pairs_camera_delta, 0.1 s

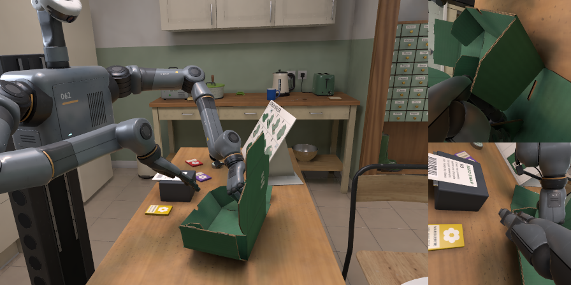R -151 157 898, -11 98 19, 77 -4 63, 28, tips 58 103 74, 33 142 96, 6 153 101, -22 144 97. L 116 200 987, 62 78 6, 39 -38 84, 0, tips 16 -37 123, 24 -50 125, 6 -50 124, -13 -49 120. Base. Camera 522, -3 -95 -30

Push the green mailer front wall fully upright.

R: position x=-14 y=+9 z=+30 rotation rx=+1.8 ry=+2.7 rz=-0.4 grip=-1 thumb thumb_x=+0 thumb_y=+0 thumb_z=+0 index index_x=+0 index_y=+0 index_z=+0 middle middle_x=+0 middle_y=+0 middle_z=+0 | L: position x=+1 y=+7 z=+4 rotation rx=+0.3 ry=-0.5 rz=+0.5 thumb thumb_x=+9 thumb_y=-39 thumb_z=-23 index index_x=-2 index_y=+25 index_z=-13 middle middle_x=+0 middle_y=+10 middle_z=-5 ring ring_x=+0 ring_y=+3 ring_z=-1 | base forward=+0 left=+0 turn_left=+0.0
